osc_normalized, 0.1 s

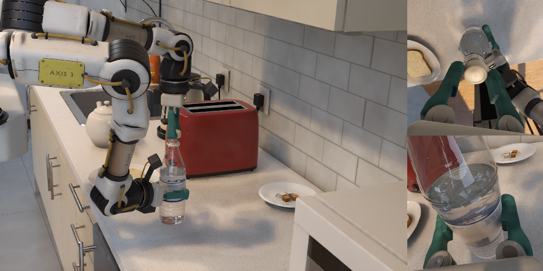R 490 -53 82, 89 41 -21, 42 -91 0, 63. L 489 -55 234, 0 0 -100, -50 -87 0, 30. Camera 79 -1200 627, 37 87 -32, 92 -38 4

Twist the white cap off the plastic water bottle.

[0.000, 0.000, 0.000, 0.006, 0.000, 0.000, -0.61, 0.027, 0.043, 0.060, 0.000, 0.000, 0.000, 1.00]
